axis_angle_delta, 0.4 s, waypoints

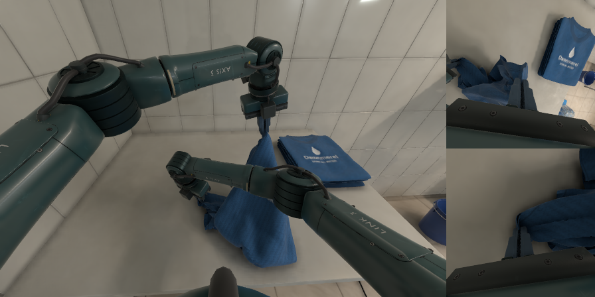R 492 87 817, 18 -17 -97, -52 -86 5, 3. L 544 -123 1083, 23 -20 -95, 12 -96 24, 4. Base. Head 0 36. Camera 117 0 1320, 81 0 -59, 0 -100 0

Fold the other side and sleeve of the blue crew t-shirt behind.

right position: 0.0 0.0 -0.1; rotation: 0.77 -0.27 0.58 0.1; gripper: 1.1
left position: 0.0 0.0 0.0; rotation: -0.88 0.21 0.44 0.1; gripper: 0.1
base: 0.0 0.0 0.0
head: 0.1 0.0
